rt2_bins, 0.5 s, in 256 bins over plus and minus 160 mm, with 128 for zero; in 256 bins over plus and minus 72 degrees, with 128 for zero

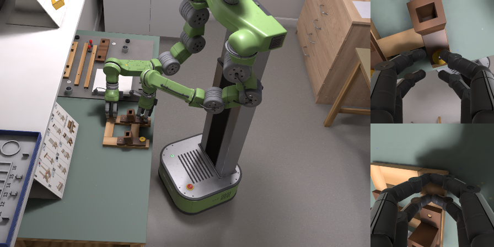R 539 -100 33, 18 37 -91, -40 -82 -41, 0, tips 18 -9 145, 18 4 145, -18 5 144, -18 -8 146. L 403 -7 77, 8 -4 -100, -70 -71 -3, 20, tips 18 18 147, 18 -18 147, -18 -18 147, -18 18 147. Base. Camera 945 1208 1579, -36 -55 -76, -89 44 10

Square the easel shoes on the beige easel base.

0 128 128 128 128 128 128 254 128 128 128 128 128 128 128 128 128 128 128 128 138 148 128 126 130 162 215 128 128 128 128 128 128 128 128 128 128 128 128 128 128 128
